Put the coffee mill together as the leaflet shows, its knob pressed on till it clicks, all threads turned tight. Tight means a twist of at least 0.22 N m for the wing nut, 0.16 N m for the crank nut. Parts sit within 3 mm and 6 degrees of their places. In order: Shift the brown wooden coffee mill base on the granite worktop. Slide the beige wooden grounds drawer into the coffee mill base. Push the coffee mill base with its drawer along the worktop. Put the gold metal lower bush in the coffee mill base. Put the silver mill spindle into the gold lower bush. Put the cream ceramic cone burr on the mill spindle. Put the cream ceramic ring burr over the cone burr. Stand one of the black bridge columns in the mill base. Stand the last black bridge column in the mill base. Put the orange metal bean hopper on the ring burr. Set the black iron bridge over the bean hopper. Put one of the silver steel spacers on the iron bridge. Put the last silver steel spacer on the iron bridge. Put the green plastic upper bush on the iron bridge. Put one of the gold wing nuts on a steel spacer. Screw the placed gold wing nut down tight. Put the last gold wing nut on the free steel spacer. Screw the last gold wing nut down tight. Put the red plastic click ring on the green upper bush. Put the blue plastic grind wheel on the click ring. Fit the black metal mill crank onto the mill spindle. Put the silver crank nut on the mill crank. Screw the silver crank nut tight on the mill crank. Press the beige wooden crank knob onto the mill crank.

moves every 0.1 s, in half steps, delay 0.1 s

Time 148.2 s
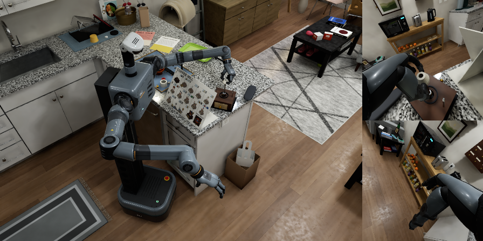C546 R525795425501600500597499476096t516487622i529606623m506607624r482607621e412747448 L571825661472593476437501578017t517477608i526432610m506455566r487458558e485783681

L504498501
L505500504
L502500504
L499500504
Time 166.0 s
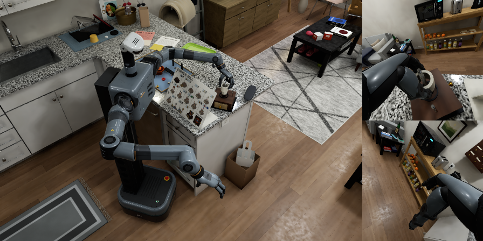C546 R525796425501600500597499476096t516487622i529606623m506607624r482607621e412747448 L572835661486593467407499536050t516490624i526424625m506423624r486457556e468779691

hold
hold
L500502500
L500506500
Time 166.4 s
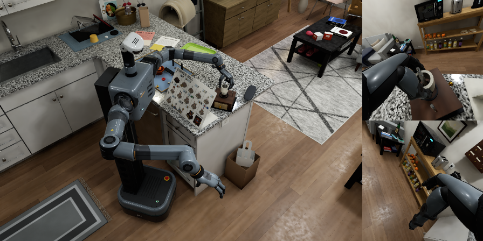C546 R525795425501600500597499476096t516487622i529606623m506607624r482607621e412747448 L572836661487593467407500536050t516490624i526424625m506423624r486457556e468779691

L499516502
L499526502
L500532500
L500530500
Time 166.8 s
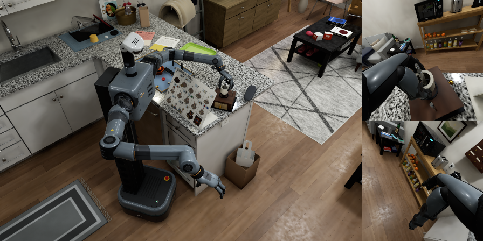C546 R525796425501600500597499476096t516487622i529606623m506607624r482607621e412747448 L572840662487593467407499536050t516490624i526424625m506423624r486457556e469781691

L500520500
L500510500
hold
Lt503483499m500507499
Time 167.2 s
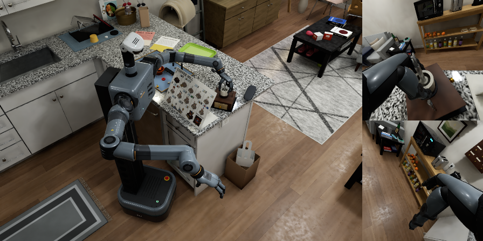C546 R525796425501600500597499476096t516487622i529606623m506607624r482607621e412747448 L572845662487593467407499536050t516490624i526424625m506423624r486457556e469784689

hold
hold
L498502499
L498506499498500499500
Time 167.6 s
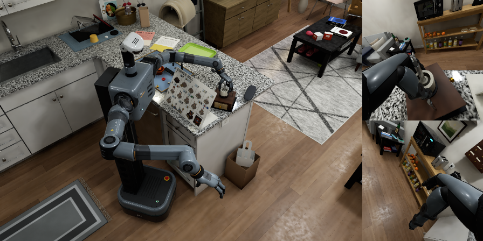C546 R525795425501600500597499476096t516487622i529606623m506607624r482607621e412747448 L572845662487593467407499536050t518490624i526424625m506423625r486457556e469784689

L498508499
L500508500
L500510500t501483498
L500510500
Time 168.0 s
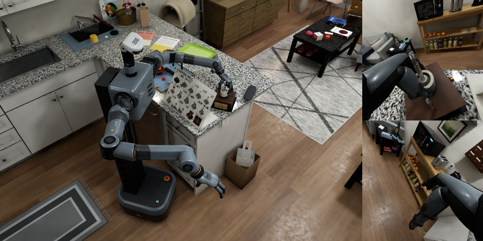C546 R525795425501600500597499476096t516487622i529606623m506607624r482607621e412747448 L572847662487593466407500536050t518490624i526424625m506423625r486457556e469785689

hold
hold
hold
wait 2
L498498499
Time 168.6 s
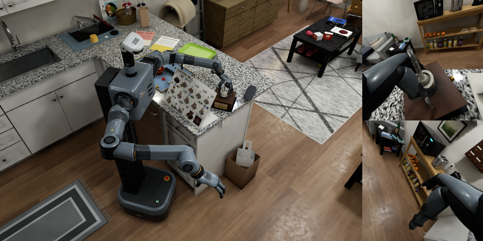C546 R525796425501600500597499476096t516487622i529606623m506607624r482607621e412747448 L572848661487593466407500536050t517490624i526424625m506423625r486457556e469786689

hold
hold
L499500502
L499502502
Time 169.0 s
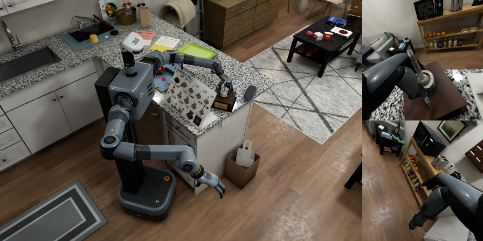C546 R525796425501600500597499476096t516487622i529606623m506607624r482607621e412747448 L572848661487593466407500536050t517490624i526424625m506423625r486457556e469785689

hold
L500502500t500487499i500507499m500506499
Lt500496500i500502500m500502500
Lt500501500i500499500m500499500
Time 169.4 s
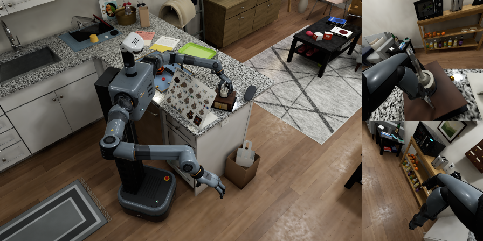C546 R525795425501600500597499476096t516487622i529606623m506607624r482607621e412747448 L572849662487593466407500536050t517490624i526424625m506423625r486457556e469786688

Lt500501500i500499500m500499500
Lt500501500i500498500m500498500
Lt500502500i500498500m500497500
Lt500505500i501493500m500493500r500501502
Lt500506500i501491500m500492500r500502505
Lt500502500r500503506
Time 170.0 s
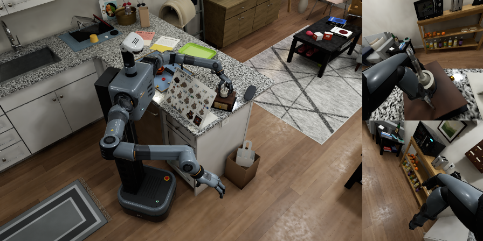C546 R525796425501600500597499476096t516487622i529606623m506607624r482607621e412747448 L572849662487593466407500536058t517494624i527419625m506418625r486457557e469786688

Lt500498500r500502507
Lr500501505
Lr500500504
hold
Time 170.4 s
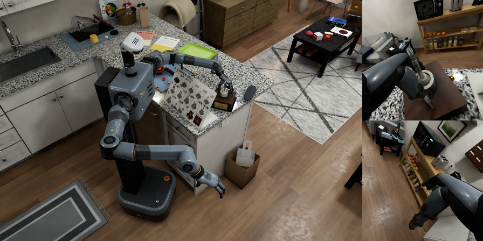C546 R525796425501600500597499476096t516487622i529606623m506607624r482607621e412747448 L572849662487593466407500536066t517495624i527412625m506413625r487460565e469786688

hold
L498484499
L498464499
L500444500
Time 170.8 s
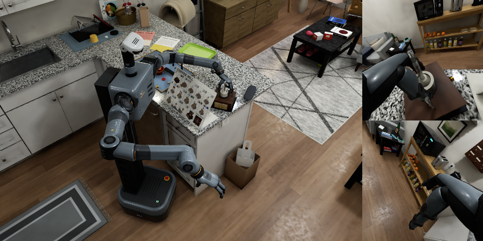C546 R525796425501600500597499476096t516487622i529606623m506607624r482607621e412747448 L572846661487593466407500536065t517494624i527412625m506413625r487460567e469785689

L500426500e495462516
L500410500e493452518
L499400502t500498500i500502500m500503500e495450516
L496404515500498500500t500492500i499507500m500508500e490450515
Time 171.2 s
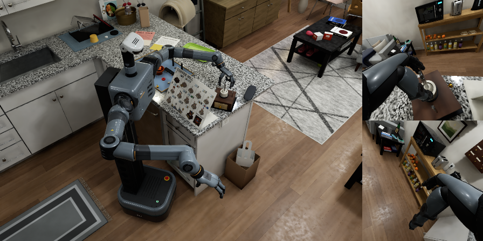C546 R525796425501600500597499476096t516487622i529606623m506607624r482607621e412747448 L572829662488593466407500536065t517494624i527412625m506413625r487460567e468777692

L488416531500494500500t500489500i499511500m500512500e480458515
L475450562503486500500t500489500i499511500m500512500
L464484589507480498500t500490500i499510500m500506500
L458502600508478499500t500498500m500505500
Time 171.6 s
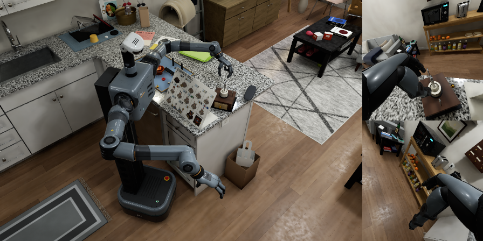C546 R525796425501600500597499476096t516487622i529606623m506607624r482607621e412747448 L568814671491594467404501528042t517483624i526424625m506426625r487460567e462768696

L454508602508478499500t500498500
L454512599507478501500i500502499m500502499
L453514596507480501500t500491499i500505499m500504499r500500499
L452516595507482501500t500499500i500501500m500501500r500500501e452506502
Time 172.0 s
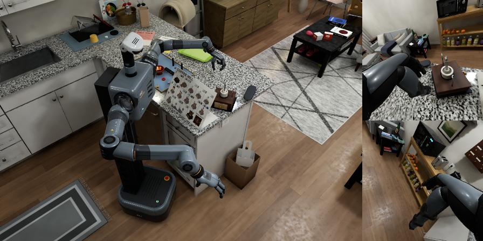C546 R525795425501600500597499476096t516487622i529606623m506607624r482607621e412747448 L558816694497596472401500512034t517480624i526430624m506429624r487460567e449769698

L447518594507482501500t500499500i500498500m500499500r500500501e453504501
L444516591507482501500e454506499
L443518590507480501500m500499500e456508498
L441518589507480501500e461508497
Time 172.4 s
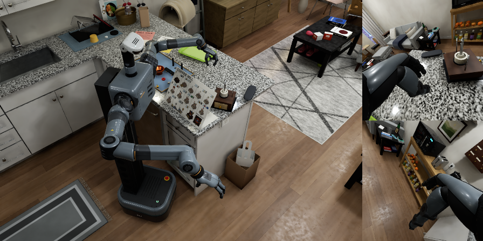C546 R525796425501600500597499476096t516487622i529606623m506607624r482607621e412747448 L547819715501597477400500497032t517477624i526429624m506429624r487460567e439771699

L438518586507482501500e464506497
L436520582506482502500e465504495
L435520581506482502500e468504495
L432520581507482501500e468504495
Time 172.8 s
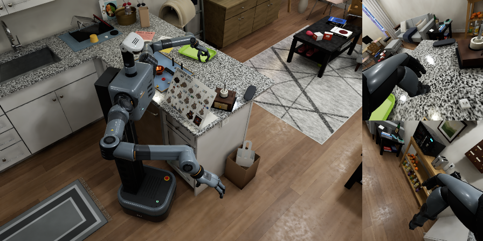C546 R525795425501600500597499476096t516487622i529606623m506607624r482607621e412747448 L533823734503598482401500483032t517477624i526429624m506429624r487460567e430773698

L430522580507482501500e473520491
L430522577506482502500e479530488
L427524575505482504500
L425524571507482503500
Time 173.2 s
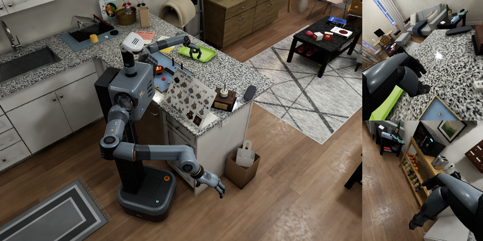C546 R525796425501600500597499476096t516487622i529606623m506607624r482607621e412747448 L518828752505599487405500470032t517477624i526429624m506429624r487460567e424776696

L423524569507482503500
L422524568506480502500
L420524567506480502500
L419526566507480503500
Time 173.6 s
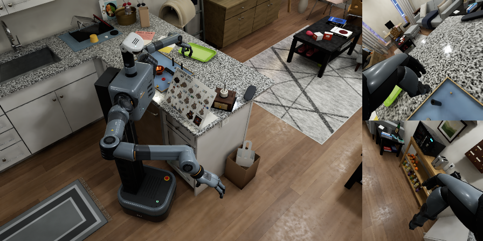C546 R525795425501600500597499476096t516487622i529606623m506607624r482607621e412747448 L500834767504600492410500456032t517477624i526429624m506429624r487460567e420778694

L417528561506480505500
L418530557506480505500e493496499
L423530554506480505500
L434528544506480505500
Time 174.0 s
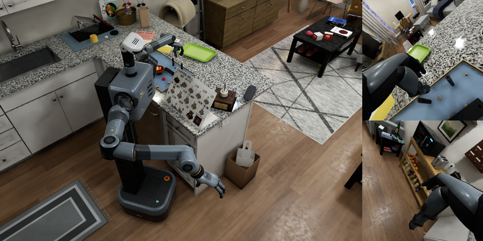C546 R525795425501600500597499476096t516487622i529606623m506607624r482607621e412747448 L482840781502600497418500443032t517477624i526429624m506429624r487460567e418779693

L448526533506484502500
L465524521505490504500
L480520512503494503500
L492510507
